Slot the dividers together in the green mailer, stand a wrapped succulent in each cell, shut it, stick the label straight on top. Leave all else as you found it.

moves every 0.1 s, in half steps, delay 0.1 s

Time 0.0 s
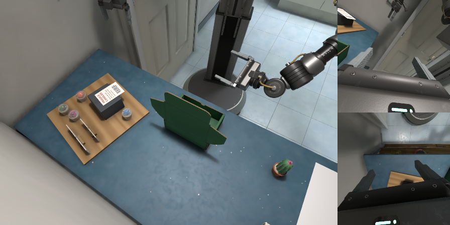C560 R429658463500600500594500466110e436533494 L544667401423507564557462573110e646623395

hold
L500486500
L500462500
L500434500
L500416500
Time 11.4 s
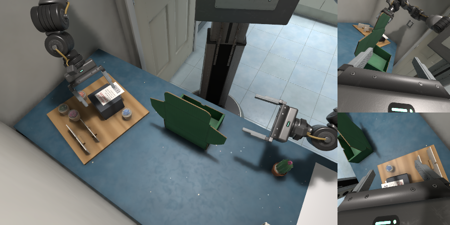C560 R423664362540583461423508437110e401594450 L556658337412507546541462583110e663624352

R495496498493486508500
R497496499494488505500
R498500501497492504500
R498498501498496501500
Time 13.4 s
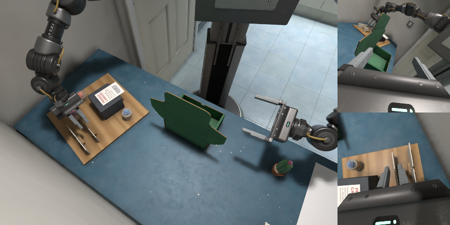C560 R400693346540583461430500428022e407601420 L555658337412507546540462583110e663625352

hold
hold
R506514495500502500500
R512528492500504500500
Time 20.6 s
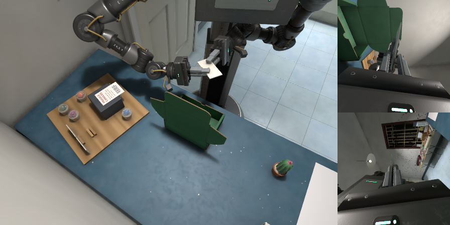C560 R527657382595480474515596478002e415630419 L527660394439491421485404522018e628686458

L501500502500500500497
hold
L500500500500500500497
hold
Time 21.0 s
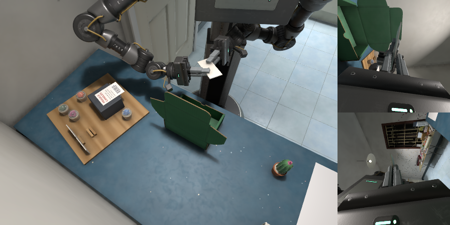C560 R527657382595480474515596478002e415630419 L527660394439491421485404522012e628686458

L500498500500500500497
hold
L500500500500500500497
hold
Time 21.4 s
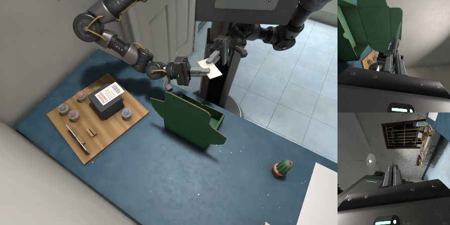C560 R527657382595480474515596478002e415630419 L527660394439491421485404522003e628686458

R500498500500500500520
hold
hold
hold
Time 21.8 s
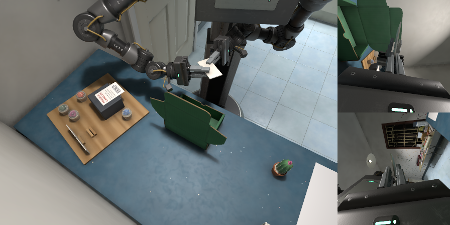C560 R527657382595480474515596478022e414629419 L527660394439491421485404522003e628686458

hold
R487504505
R465508511
R436516510498500505500
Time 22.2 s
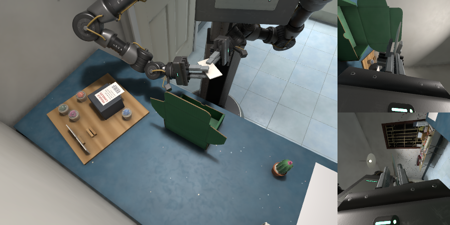C560 R524658382595480474514596478022e413628421 L527660394439491421485404522003e628686458

R411520507494498514500
R398524498489498523500
R394526489488496529500e469430545
R392528481487496531500 L509500509
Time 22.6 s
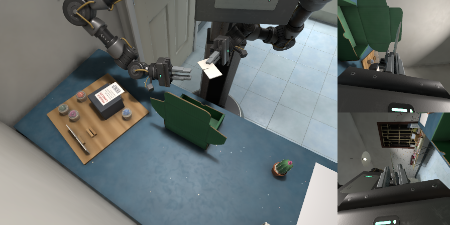C560 R504663382597492477501596472022e406616431 L527660394439491421485404523003e628686458

R393528476486496534500 L520502521
R394530473485498537500 L524504530
R397530469485496537500 L521502528
R397530465486496534500 L514502518
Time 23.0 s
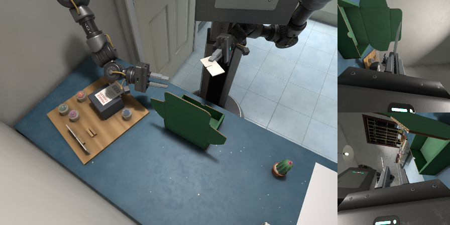C560 R482669377597514478478590462022e403607438 L531661399439491421485404522003e632684461

R398530458484496535500 L507502505
R401532456485496537500 L502500499
R401532451485496537500
R404532452485496537500
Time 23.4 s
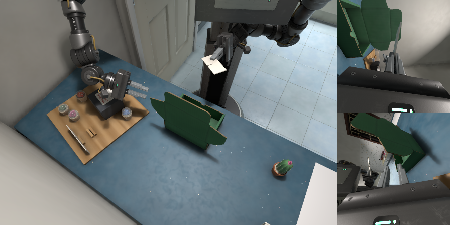C560 R461675368591535478459577451022e403603436 L532661400439491421485404522003e633684462

R406532451485498537500
R407530449486498539500
R406530447486496539500
R405530445485496537500
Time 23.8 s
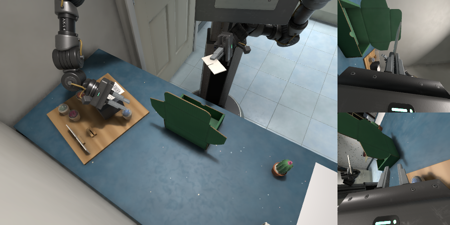C560 R438682356578557474441556442022e404600428 L532661400439491421485404522003e633684462

R405530445485496537500e513502451
R405528450485496537500e515504454
R403528450485496537500e519506452
R400526450483496538500
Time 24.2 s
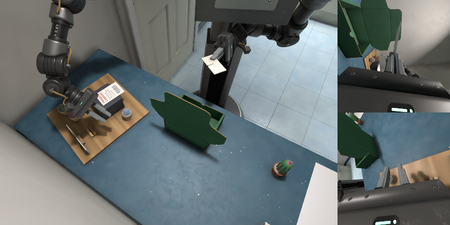C560 R421687347565570470432536436022e407600418 L532661400439491421485404522003e633684462

R399526450484498539500
R398522453486498539500
R403520459487498536500
R418518467488496529500
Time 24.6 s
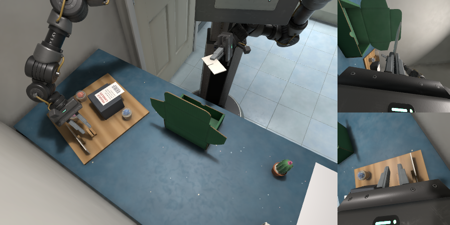C560 R400691337546580463427511432022e412603409 L532661400439491421485404522003e633684462

R444514477490498521500
R469510487495500512500
R488504495498500505500
hold
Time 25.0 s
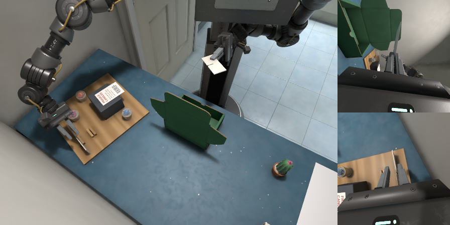C560 R391693334539583460427501431022e414607405 L532661400439491421485404522003e633684462

hold
hold
hold
R501502497
R504514496
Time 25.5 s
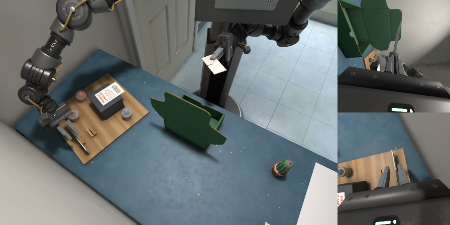C560 R391693334539583460427501431022e414607405 L532661400439491421485404522003e633684462

R507530492
R509540491
R508540489499500503500
R507532492
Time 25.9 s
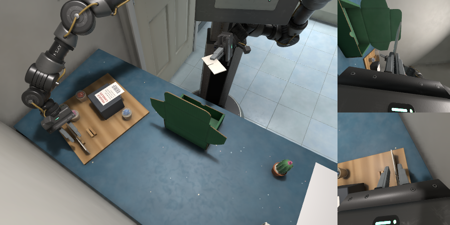C560 R393699333539583460428501431022e417614402 L532661400439491421485404522003e633684462

R504524496
R504518496
R504516496500500500497
R501510497
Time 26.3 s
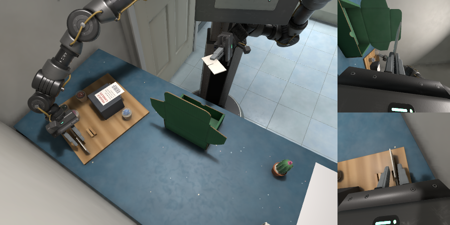C560 R394704331538583459428500431022e420618400 L532661400439491421485404522003e633684462

R502506499500500500497
R502502499500500500497
hold
R500498500500500500497
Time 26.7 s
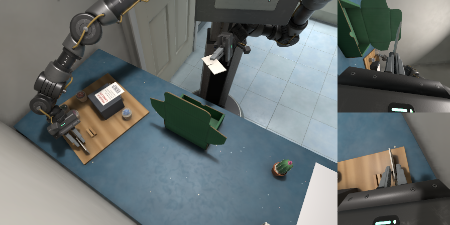C560 R394705331538583460428500431016e420619400 L532661400439491421485404522003e633684462

hold
R500500500500500500497
R500500500
R500500500500500500497
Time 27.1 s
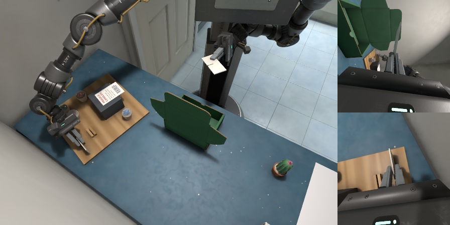C560 R394705331538583460428500431010e420619400 L532661400439491421485404522003e633684462

hold
R500500500500500500497
hold
hold
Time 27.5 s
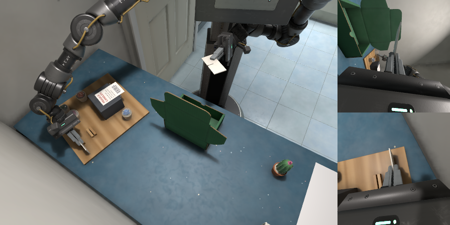C560 R394705331538583460428500431002e421620400 L532661400439491421485404522003e633684462

R501476502 L507506492499502494500
R502454504 L514512484499506485500
R516434514499498498507 L526518476496510475500
R538430526499496498500 L534524469497512468500
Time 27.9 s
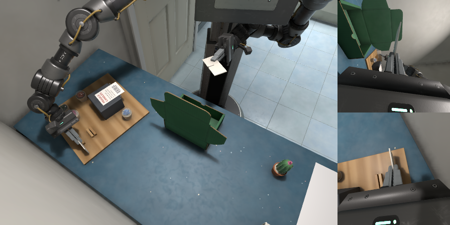C560 R394699332538583459428500431002e415609404 L533663398437495423479405523003e638685459

R556424539500496500500e452420578 L536526466496514466500e547504447
R566422547500494500500 L536526464496514466500e547502443
R570420550502492499500 L536528464498514465500e544500444
R574424548502492499500 L536528464497514463500
